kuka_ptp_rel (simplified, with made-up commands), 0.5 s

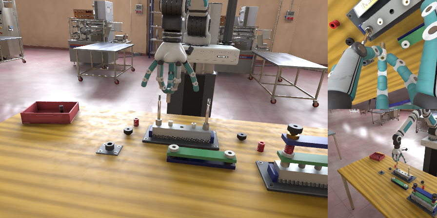R joints 11 34 94 -1 52 -8, 624 -111 202, 0 -1 -100, 100 -5 0, 11, tips 0 -13 146, 89 -29 145, 8 11 146, -8 11 146, -90 -29 145. Torso joints 732. Camera 1343 -81 411, -93 -6 -37, -8 100 4

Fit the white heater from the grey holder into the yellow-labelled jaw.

PTP_REL {A1 -4.63, A2 3.07, A3 6.66, A4 -0.04, A5 -9.69, A6 4.69}
GRIP(0.0)
